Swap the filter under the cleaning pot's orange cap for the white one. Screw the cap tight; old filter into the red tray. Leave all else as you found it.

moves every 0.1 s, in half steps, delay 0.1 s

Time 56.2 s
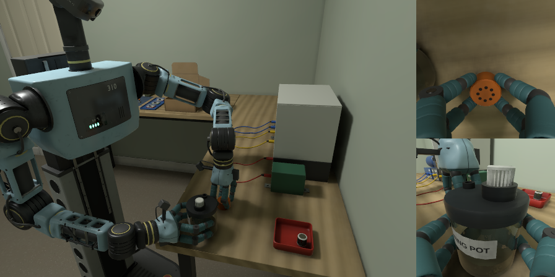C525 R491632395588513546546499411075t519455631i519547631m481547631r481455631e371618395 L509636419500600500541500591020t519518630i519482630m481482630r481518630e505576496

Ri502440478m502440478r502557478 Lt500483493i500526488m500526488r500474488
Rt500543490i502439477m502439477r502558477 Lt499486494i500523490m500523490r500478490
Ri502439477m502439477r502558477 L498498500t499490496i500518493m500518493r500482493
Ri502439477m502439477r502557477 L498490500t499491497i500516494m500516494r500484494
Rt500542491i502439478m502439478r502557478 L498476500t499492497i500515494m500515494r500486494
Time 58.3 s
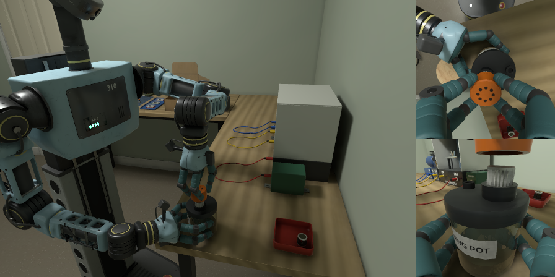C525 R491632395588513546546499411075t519455631i519547631m481547631r481455631e371618395 L491604391500600500552500585019t519517630i519482630m481482630r481518630e504564465

Ri502439477m502439477r502557477
Ri502439477m502439477r502557477
Ri502439478m502440478r502557478
Ri502439478m502440478r502557478
Ri502439478m502440478r502557478 L500500502
Ri502439478m502439478r502557478
Ri502439477m502439477r502557477
Ri502439477m502439477r502557477
Rt500543490i502439477m502439477r502558477
Ri502439477m502439477r502557477
Ri502439478m502439478r502557478 L498504500
Rt500542491i502440478m502440478r502557478 L498512500
Ri502440478m502440478r502557478 L498522502
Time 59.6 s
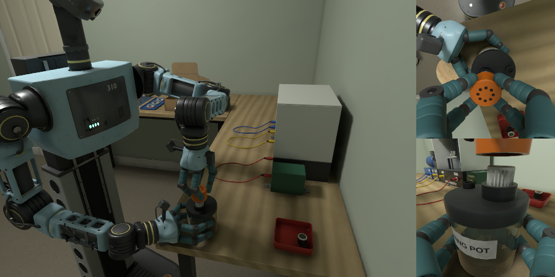C525 R491632395588513546546499411075t519455631i519547631m481547631r481455631e371618395 L491605391500600500552500585019t519517630i519482630m481482630r481518630e504564465

Ri502439478m502440478r502557478 L498528502
Ri502439478m502440478r502557478 L498530502
Ri502440478m502440478r502557478 L498526502
Ri502439478m502439478r502557478 L498520500500526500500
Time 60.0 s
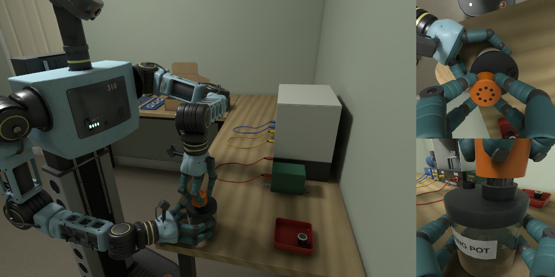C525 R491632395588513546546499411075t519455631i519547631m481547631r481455631e371618395 L491610391500600500552500585019t519517630i519482630m481482630r481518630e504566466

Ri502439477m502439477r502557477 L498510500500570500500
Ri502439478m502439478r502557478 L498504500500610500500
Ri502439477m502439477r502557477 L498502500500632500500
Ri502439477m502439477r502557477 L498502500500640500500t499492498i501514495m501515494r501485494
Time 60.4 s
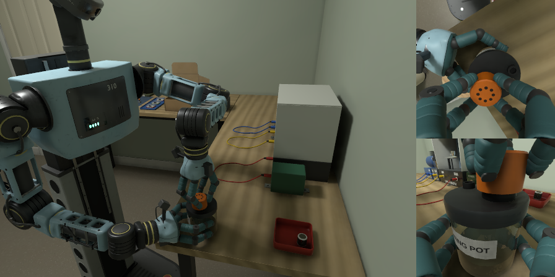C525 R491632395588513546546500411075t519455631i519547631m481547631r481455631e371618395 L491611391500600500582500557019t519517630i519482630m481483630r481518630e504565466

Rt500543490i502439477m502439477r502558477 L498502500500642500500
Ri502439477m502439477r502557477 L498502500500642498500
Ri502439478m502440478r502557478 L498502500500640498500
Rt500542491i502440478m502440478r502557478 L500502500500640500500
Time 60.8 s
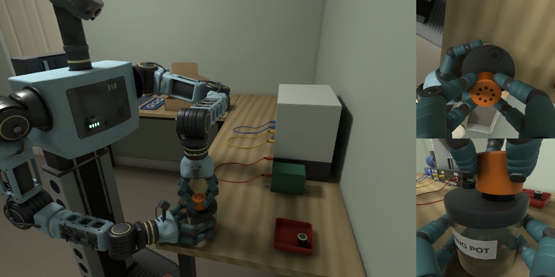C525 R491632395588513546546499411075t519455631i519547631m481547631r481455631e371618395 L491611391500600500598500478019t519518630i519482630m481483630r481518630e505563466

Ri502440478m502440478r502557478 L500502500500642500500i501513496m501513495r501486495
Ri502440478m502440478r502557478 L500502500500642500500t499493498i501512496m501513495r501487495
Ri502440478m502440478r502557478 L498502500500642500500i501511496m501512495r501488495
Ri502440478m502440478r502557478 L500504500500640500500i501511496m501512496r501488496
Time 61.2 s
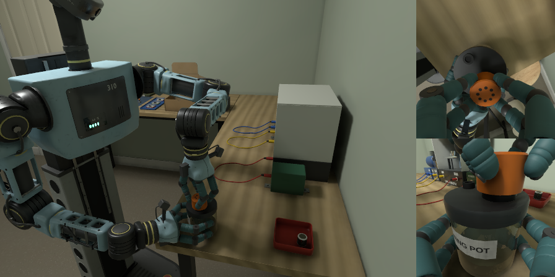C525 R491632395588513546546499411075t519455631i519547631m481547631r481455631e371618395 L491611391500600500550500413019t519518630i519482630m481482630r481518630e505560466

Ri502440478m502440478r502557478 L500502500500640500500t499494498i501511496m501512496r501489496
Ri502440478m502440478r502557478 L500502500500642500500i501512496m501513496r501488496
Ri502440478m502440478r502557478 L500502500500642500500t500493498i501512496m501513495r501488495
Ri502440478m502440478r502557478 L500502500500642500500
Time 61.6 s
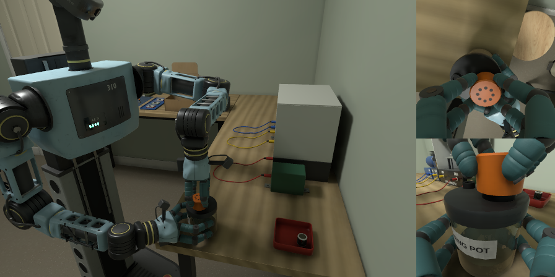C525 R491632395588513546546500411075t519455631i519547631m481547631r481455631e371618395 L491611391500600500470500405019t519518630i519482630m481482630r481517630e505559466

Ri502440478m502440478r502557478 L500502500498640500500
Ri502440478m502440478r502557478 L500502500498640500500
Ri502440478m502440478r502557478 L500502500500642500500
Ri502440478m502440478r502557478 L498502500500642500500i501513495m501514495r501487495
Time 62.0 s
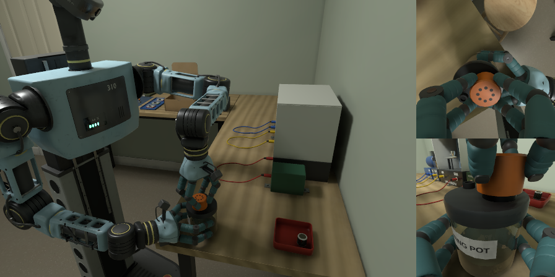C525 R491632395588513546546500411075t519455631i519547631m481547631r481455631e371618395 L491612391500600499410500457019t519517630i519482630m481482630r481518630e506557466

Ri502440478m502440478r502557478 L498502500500642500500i501513495m501514495r501486495
Ri502440478m502440478r502557478 L498502500500642500500t499492497i501513495m501514495r501486495
Ri502440478m502440478r502557478 L498502500500642500500i501513496m501514495r501486495
Ri502440478m502440478r502557478 L498502500500642500500
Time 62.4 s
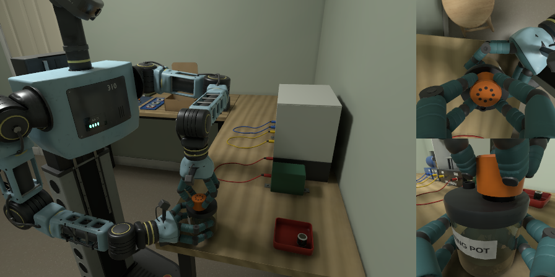C525 R491632395588513546546500411075t519455631i519547631m481547631r481455631e371618395 L491612391500600500408500539019t519517630i519482630m481482630r481518630e506556466

Ri502440478m502440478r502557478 L498502500500640500500i501514495m501515494r501485494
Ri502440478m502440478r502557478 L498502500500640500500t499490497i501516494m501517494r501483494
Ri502440478m502440478r502557478 L498502500500640500500i501516494m501517493r501483493
Ri502440478m502440478r502557478 L498502500500618500500i501517494m501518493r501482493
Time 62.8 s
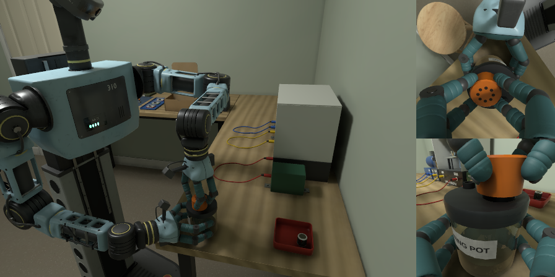C525 R491632395588513546546500411075t519455631i519547631m481547631r481455631e371618395 L491612391500600500466500594019t519517630i519482630m481483630r481518630e506555466

Ri502440478m502440478r502557478 L498502500500574500500i501516494m501517493r501483493
Ri502440478m502440478r502557478 Li501515494m501516494r501483494
Ri502440478m502440478r502557478 Lt499491497i501515495m501516494r501484494
Ri502440478m502440478r502557478 Li501514495m501515494r501485494
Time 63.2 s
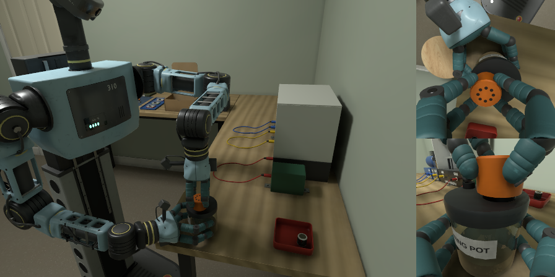C525 R491632395588513546546499411075t519455631i519547631m481547631r481455631e371618395 L491612391500600500507500600019t519517630i519482630m481483630r481518630e506555466

Ri502440478m502440478r502557478
Ri502440478m502440478r502557478 Lt500496499i501507498m501508498r501492498
Ri502440478m502440478r502557478 L498500500500496498500t501500500i500501500m500501500r500499500
Ri502440478m502440478r502557478 Lt500502500i500498500m500498500r500502500
Ri502440478m502440478r502557478 Lt500504500i500496500m500496500r500504500
Ri502440478m502440478r502557478 L498500500500474500500t499508500i500492500m500492500r500507500
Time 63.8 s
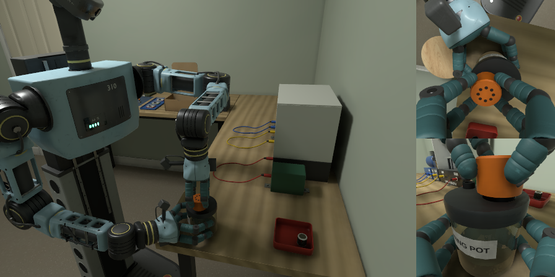C525 R491632395588513546546499411075t519455631i519547631m481547631r481455631e371618395 L491612391500600500506500600022t519519630i519481631m481481630r481520630e506555466

Ri502440478m502440478r502557478 L498500502500430500500t499509500i500491500m500491500r500509500
Ri502440478m502440478r502557478 L498498502500390500500t499506500r500508500
Ri502440478m502440478r502557478 L500498502500368500500i500497500m500497500r500504500
Ri502440478m502440478r502557478 L500498500500360500500t500500501m500499501r500500501
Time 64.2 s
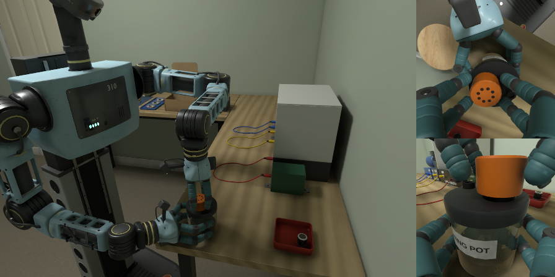C525 R491632395588513546546499411075t519455631i519547631m481547631r481455631e371618395 L491612391500600500475500597038t519528630i519473631m481473630r481527631e506555466

Ri502440478m502440478r502557478 L500498500500358500500
Ri502440478m502440478r502557478 L498500500498358500500
Ri502440478m502440478r502557478 L498500502498360500500
Ri502440478m502440478r502557478 L498500502498360500500
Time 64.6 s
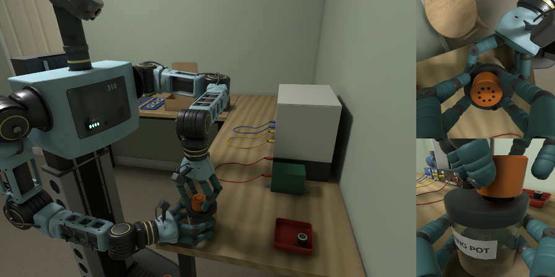C525 R491632395588513546546499411075t519455631i519547631m481547631r481455631e371618395 L491612391500600500407500537039t518528631i519472631m481472631r481527631e506556466

Ri502440478m502440478r502557478 L500498502500360500500
Ri502440478m502440478r502557478 L498498500500360500500
Ri502440478m502440478r502557478 L498500500500360500500
Ri502440478m502440478r502557478 L498500500500358500500
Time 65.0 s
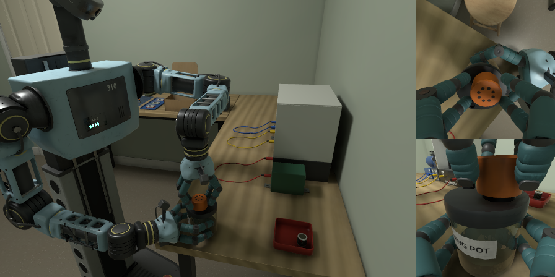C525 R491632395588513546546499411075t519455631i519547631m481547631r481455631e371618395 L491612391500600500406500466039t518528631i519472631m481472631r481527631e506557466

Ri502440478m502440478r502557478 L498500502500358500500
Ri502440478m502440478r502557478 L498500502500358500500
Ri502440478m502440478r502557478 L498500502500360500500
Ri502440478m502440478r502557478 L500498500500360500500
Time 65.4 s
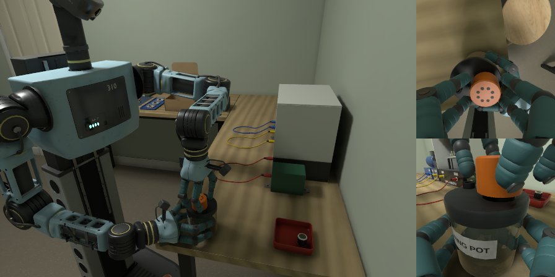C525 R491632395588513546546499411075t519455631i519547631m481547631r481455631e371618395 L491612391500600500472500404039t518528631i519472631m481472631r481527631e505559466

Ri502440478m502440478r502557478 L500498500500360500500
Ri502440478m502440478r502557478 L498500500500360500500
Ri502440478m502440478r502557478 L498500502500360500500
Ri502440478m502440478r502557478 L498500502500360500500
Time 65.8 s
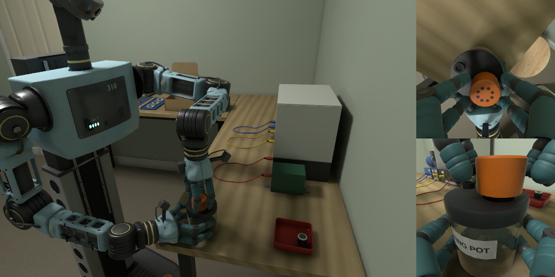C525 R491632395588513546546499411075t519455631i519547631m481547631r481455631e371618395 L491612391500600500552500414039t518528631i519472631m481472631r481527631e505560466

Ri502440478m502440478r502557478 L500498502500358500500
Ri502440478m502440478r502557478 L500500500500358500500e496518500
Ri502440478m502440478r502557478 L498500500500358500500
Ri502440478m502440478r502557478 L498500500500360500500
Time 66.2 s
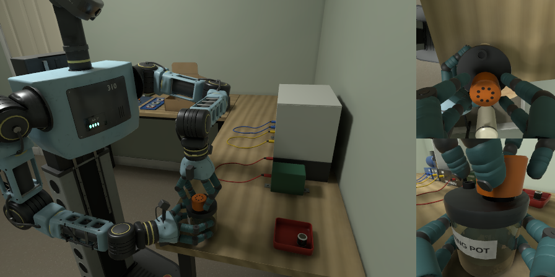C525 R491632395588513546546499411075t519455631i519547631m481547631r481455631e371618395 L491612391500600500596500471039t518528631i519472631m481472631r481527631e505562466

Ri502440478m502440478r502557478 L498500502500360500500
Ri502440478m502440478r502557478 L498498502500360500500t500494500i500504501m500506500r500494500
Ri502440478m502440478r502557478 L498498502500360500500
Ri502440478m502440478r502557478 L498500500500384500500t500494500i500504501r500494500
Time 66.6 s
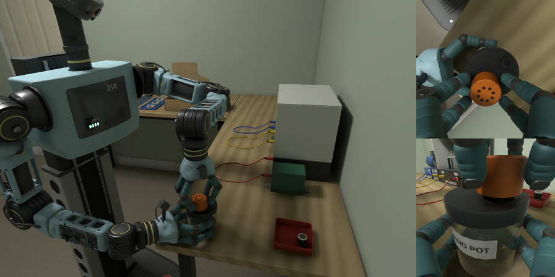C525 R491632395588513546546499411075t519455631i519547631m481547631r481455631e371618395 L491612391500600500580500560035t518525631i519474631m481474631r481525632e504565466

Ri502440478m502440478r502557478 L498500500500428500500t500495500i500505500m500505500r500495500
Ri502440478m502440478r502557478 L500500500t500499499i500502499m500502499r500498499
Ri502440478m502440478r502557478 Lt500491497i500514496m500513496r500486496
Ri502440478m502440478r502557478 L498500502500522500500t500483493i500525489m500525489r500475489
